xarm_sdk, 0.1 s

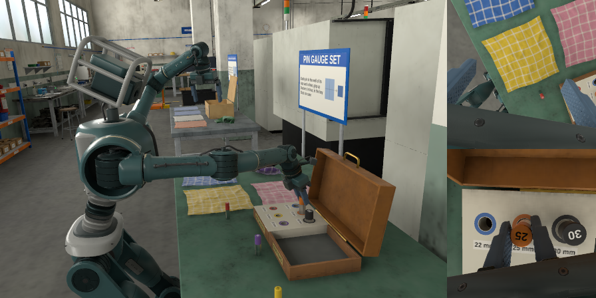R 683 -31 98, 37 11 -92, 26 -96 -1, 24. L 381 325 454, 12 17 -98, 82 -57 0, 110. Base. Camera 225 -1194 634, 14 96 -26, 99 -15 -5
right.set_servo_cartesian([682.7, -31.4, 97.7, -179.5, -22.4, 15.2])
right.set_gripper_position(189)
left.set_servo_cartesian([381.0, 325.3, 454.0, 179.9, -12.2, 55.0])
left.set_gripper_position(850)
base.move(0.0, 0.0, 0.0)

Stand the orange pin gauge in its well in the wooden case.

right.set_servo_cartesian([682.7, -31.4, 92.7, -179.5, -22.4, 15.2])
right.set_gripper_position(0)
left.set_servo_cartesian([380.8, 325.3, 454.1, 179.9, -12.2, 55.1])
base.move(-0.2, 0.0, 0.0)
